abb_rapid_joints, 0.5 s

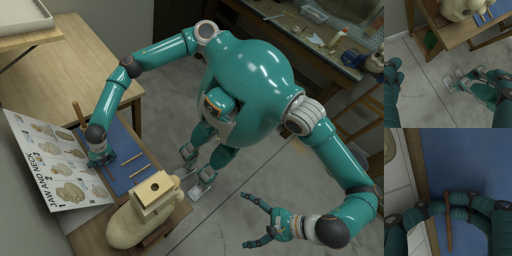R joints 73 35 -74 59 -104 69 40, 568 -182 729, 4 0 -100, -100 1 -4, 3, tips 0 -11 130, 12 9 131, -12 9 131. L joints -12 68 32 123 -76 81 -99, 317 361 966, 26 -53 -80, -54 -77 33, 126, tips 0 75 145, 12 -74 147, -12 -74 147. Torso joints 474. Base. Camera 639 260 1620, -49 -34 -80, -75 63 20
T_ROB_R: MoveAbsJ [72.6,35.4,-74.1,58.7,-103.7,69.1,39.6], vmax, fine, tool0;
T_ROB_R: g_MoveTo 3.0;
T_ROB_R: Set_thumb [0.0,-11.3,130.0];
T_ROB_R: Set_index [11.5,8.8,131.1];
T_ROB_R: Set_middle [-11.5,8.8,131.2];
T_ROB_L: MoveAbsJ [-11.8,68.2,32.0,123.4,-76.3,81.2,-99.2], vmax, fine, tool0;
T_ROB_L: g_MoveTo 126.1;
T_ROB_L: Set_thumb [0.0,75.1,145.4];
T_ROB_L: Set_index [11.5,-74.1,146.5];
T_ROB_L: Set_middle [-11.5,-74.1,146.5];
Set_torso [474.4];
Set_base [0.0,0.0,0.0];

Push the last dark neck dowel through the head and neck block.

T_ROB_R: MoveAbsJ [72.5,35.3,-74.1,58.5,-103.7,69.1,39.5], vmax, fine, tool0;
T_ROB_R: g_MoveTo 0.0;
T_ROB_R: Set_thumb [0.0,-8.0,127.5];
T_ROB_R: Set_index [11.5,6.7,129.3];
T_ROB_R: Set_middle [-11.5,6.3,129.5];
Set_base [-0.2,-0.2,0.0];
